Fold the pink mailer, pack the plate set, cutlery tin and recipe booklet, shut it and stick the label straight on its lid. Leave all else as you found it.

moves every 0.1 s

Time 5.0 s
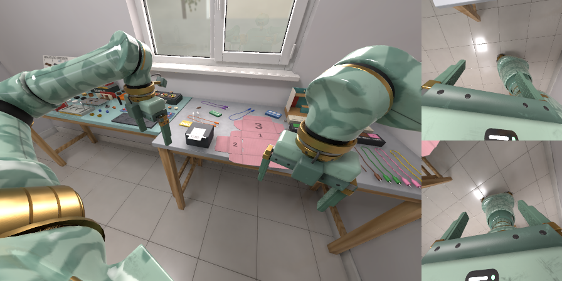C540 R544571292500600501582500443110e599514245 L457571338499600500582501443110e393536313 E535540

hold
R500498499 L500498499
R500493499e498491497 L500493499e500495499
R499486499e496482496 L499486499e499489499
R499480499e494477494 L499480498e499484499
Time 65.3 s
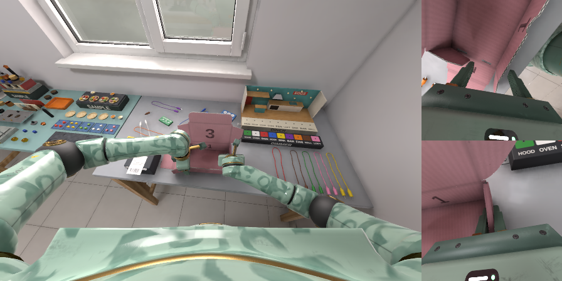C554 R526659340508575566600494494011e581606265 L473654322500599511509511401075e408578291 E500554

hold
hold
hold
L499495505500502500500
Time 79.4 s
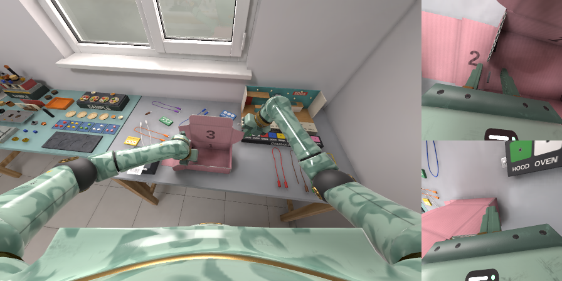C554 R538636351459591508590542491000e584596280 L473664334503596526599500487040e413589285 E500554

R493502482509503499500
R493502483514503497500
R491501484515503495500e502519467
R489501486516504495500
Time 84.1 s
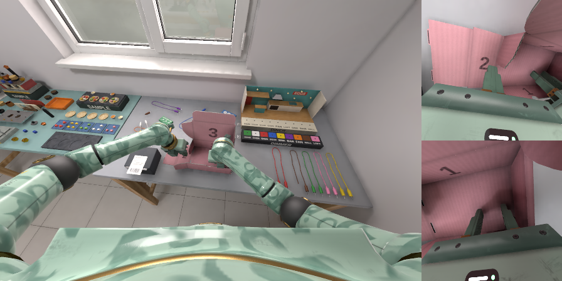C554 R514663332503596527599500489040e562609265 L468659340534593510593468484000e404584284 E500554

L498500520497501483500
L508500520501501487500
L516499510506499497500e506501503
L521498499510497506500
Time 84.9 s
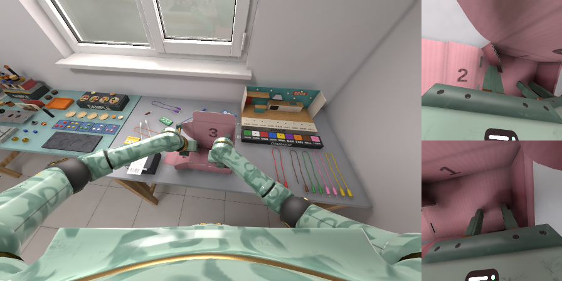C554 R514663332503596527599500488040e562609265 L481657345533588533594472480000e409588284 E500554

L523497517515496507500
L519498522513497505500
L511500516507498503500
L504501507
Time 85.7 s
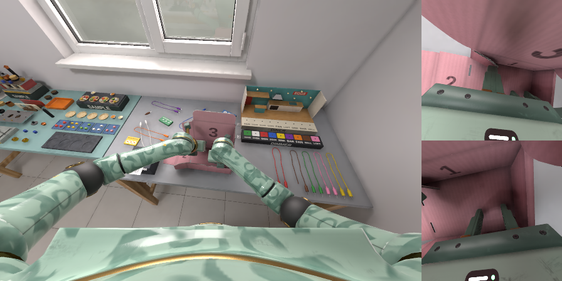C554 R514663332503596527599500488040e562609265 L488655349525583549597483480000e416592283 E500554

L480477458
L479476456499500501500e463494481
L479482460494501501500
L480491465489501502500
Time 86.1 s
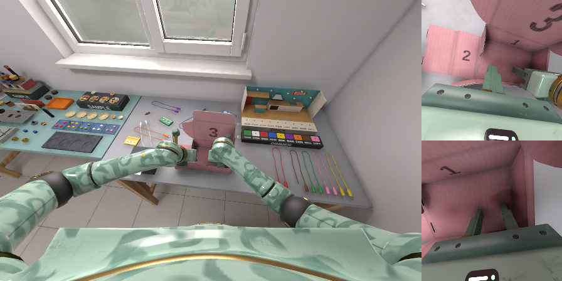C554 R514663332503596527599500488040e562609265 L480645331525585547597483481000e401590276 E500554

L481498468485502503500
L481502470482502503500
L482503471481502503500
L483506472481502503500
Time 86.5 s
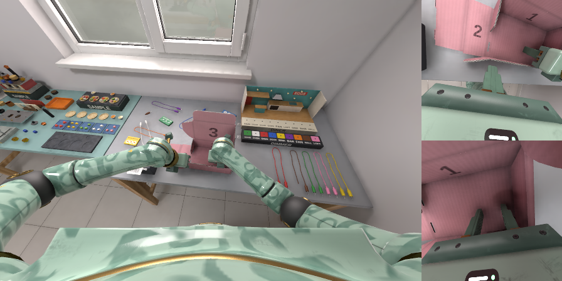C554 R514663332503596527599500488040e562609265 L471645317522595524597482483000e395585274 E500554

L486516478485502503500
L490524486490501502500
L495519493494500501500
L498507498
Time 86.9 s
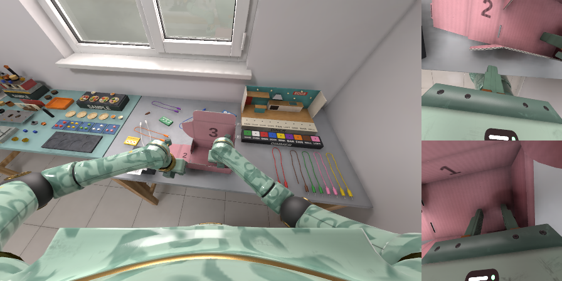C554 R514663332503596527599500488040e562609265 L468652311520597512597482484000e394585273 E500554

hold
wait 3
L500501502
hold
L500501502
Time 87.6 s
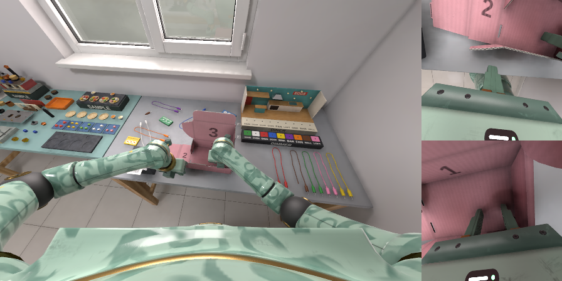C554 R514663332503596527599500488040e562609265 L468652311520597511597482484000e394585273 E500554

hold
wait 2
L494513504
L488524509
L483520517
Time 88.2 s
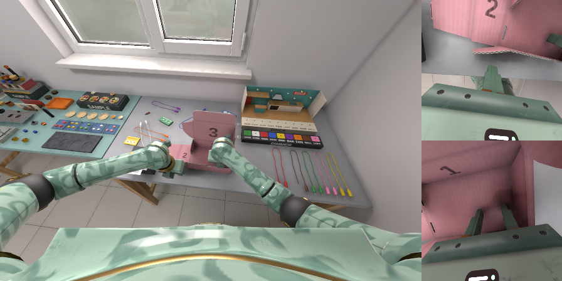C554 R514663332503596527599500488040e562609265 L465657313520597511597482484000e394586272 E500554

L481509526
L486504532
L494503535499500500500
L505502534497500500500
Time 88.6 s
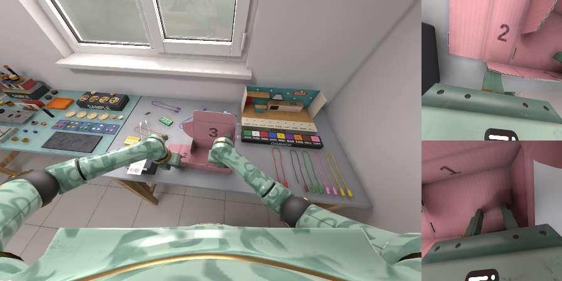C554 R515663332503596527599500488040e562609265 L460660324520598510597482484000e396585276 E500554

L514501532495501501500
L522502525493501502500
L528502518493501502500
L533503509494500501500
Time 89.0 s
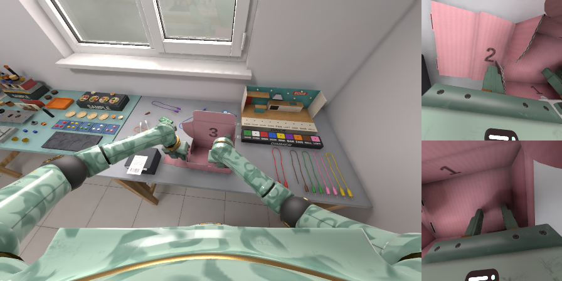C554 R514663332503596527599500488040e562609265 L466661334518598502597482485000e410586286 E500554

L534503500
L531503490498500501500
L526503483
L519503478498500502500
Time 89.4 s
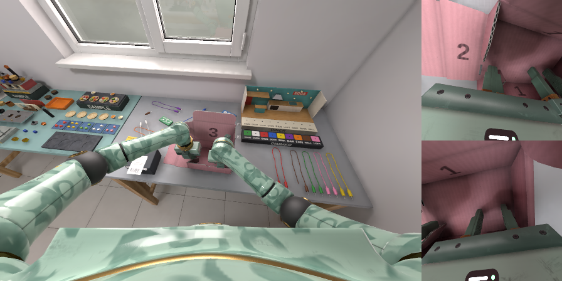C554 R514663332503596527599500488040e562609265 L480662333517599497597483485000e419588289 E500554

L512502478498500503500
L505501487498500503500
R500509500 L501498498
L499486510
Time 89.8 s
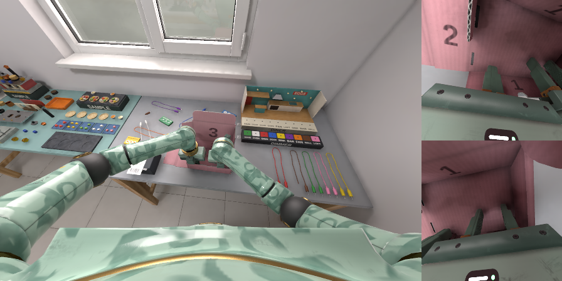C554 R514663332503596527599500488040e562609265 L484662326513599495598486486000e421588288 E500554

L496471521
L489462525503500501500
L481462523506500503500
L468472520505500503500
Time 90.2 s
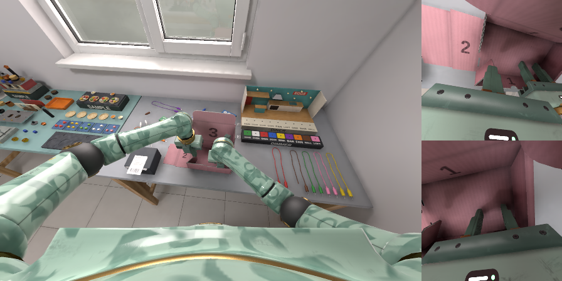C554 R514663332503596527599500488040e562609265 L481650334512599498598488485000e417581293 E500554

L458484519503500502500
L450498519
L448508519
L449517519
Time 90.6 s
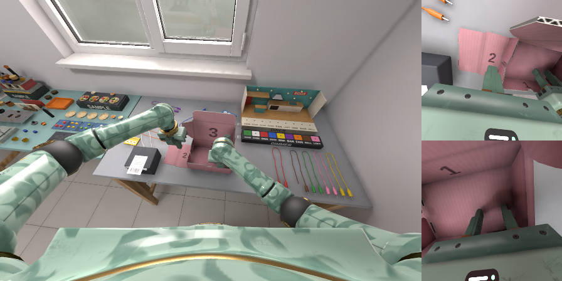C554 R514663332503596527599500488040e562609265 L460645342510600502598491485000e406578290 E500554

L452522519500501501500
L458525515500503504500
L466526511500505506500
L474527507500508509500
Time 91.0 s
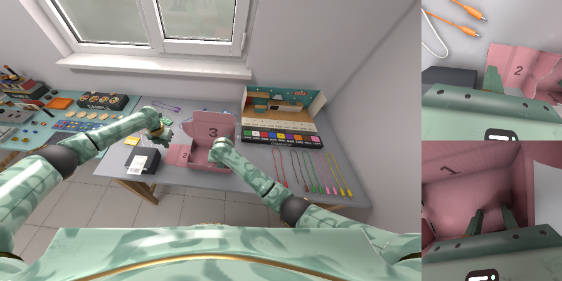C554 R514663332503596527599500488040e562609265 L442655348506600501598495481000e405579288 E500554

L481527503500510511500
L489517501500507508500
L497506501
hold
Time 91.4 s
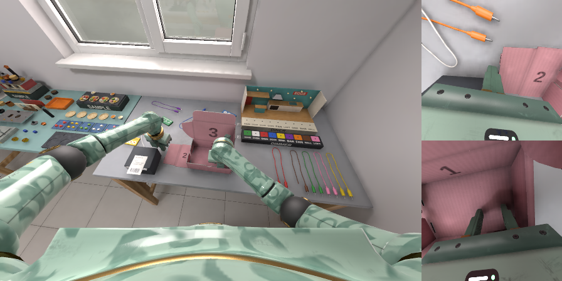C554 R514663332503596527599500488040e562609265 L437662348495600500596504471000e408581289 E500554

hold
L501508502
L503515502501501501500
L507512500
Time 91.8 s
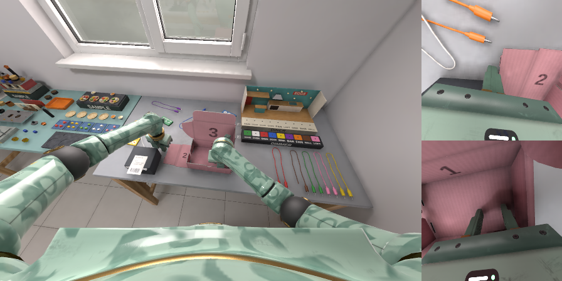C554 R514663332503596527599500488040e562609265 L437664349495600501596505472000e410582289 E500554

L509503500501500500500
L508497500506500496500e486498494
L507490500512500492500
L504485500515500490500
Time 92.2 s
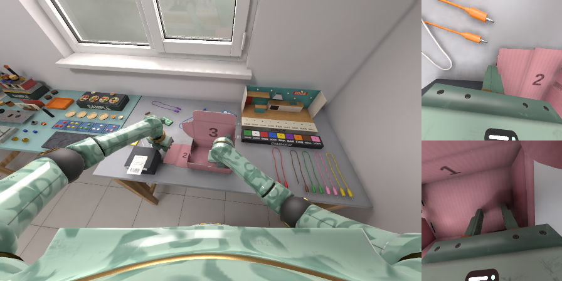C554 R514663332503596527599500488040e562609265 L439663349498599510596505471000e405581287 E500554

L506484499515499489500
L507484499512498487500
L508484498508497485500
L509485498504497483500
